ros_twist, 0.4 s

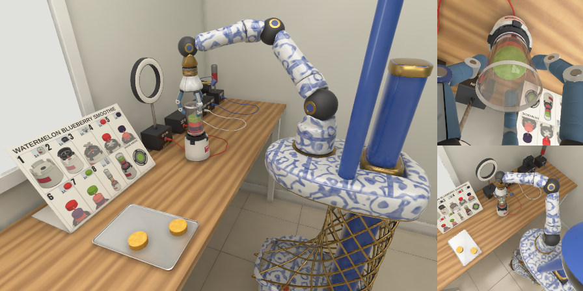R 545 73 221, -1 -1 -100, 2 100 -1, 63, tips 0 -41 146, 34 20 146, -33 19 146. Base. Camera 2 920 585, 40 -79 -47, -90 -44 -3

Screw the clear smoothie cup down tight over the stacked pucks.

twist: {linear: {x: 0.000, y: 0.000, z: -0.027}, angular: {x: 0.00, y: 0.00, z: 0.00}}
gripper: {position: 0.048}
thumb: {thumb_x: 0.000, thumb_y: 0.000, thumb_z: 0.000}
index: {index_x: 0.000, index_y: 0.000, index_z: 0.000}
middle: {middle_x: 0.000, middle_y: 0.000, middle_z: 0.000}
cmd_vel: {linear: {x: 0.000, y: 0.000}, angular: {z: 0.000}}
